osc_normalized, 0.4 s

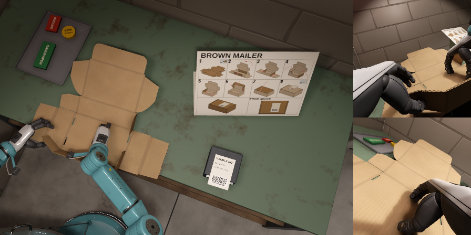R 513 44 839, 2 24 -97, 100 5 3, 61, tips 15 9 125, 21 86 125, 4 84 124. L 451 224 878, 41 -47 -78, -90 -5 -44, 49, tips 15 -14 124, 21 -78 125, 4 -77 125. Base. Camera 324 -338 2173, 27 10 -96, 36 -93 0

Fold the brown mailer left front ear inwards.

[0.000, 0.000, 0.000, 0.000, 0.000, 0.000, -0.39, 0.000, 0.000, 0.000, 0.000, 0.000, 0.000, 0.002, 0.014, 0.005, 0.146, -0.322, 0.031, -0.110, 0.067, -0.036, 0.04, -0.002, -0.008, 0.000, 0.000, 0.000, 0.000, 0.000, 0.000, 0.000, 0.000, 0.000, 0.000]
